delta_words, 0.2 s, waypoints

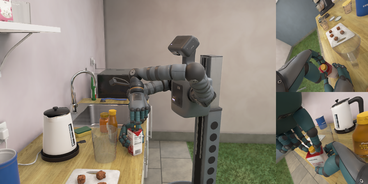R -17 423 880, 25 49 -84, -96 0 -29, 45, tips 16 14 125, 21 73 125, 5 76 125, -12 75 121, -28 71 109. L -15 353 881, 0 100 0, -9 0 100, 31, tips 15 -24 124, 24 -70 125, 6 -71 125, -10 -41 61, -22 -40 55. Camera 474, 0 23 97, 100 0 0

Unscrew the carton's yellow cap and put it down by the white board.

R right 1 down 2 cw 1 close 15t497522496i499489498m499493499r499497499l500500500 L right 1 near 1 cw 26t500500500i500499500m500501500r500500502l501501503
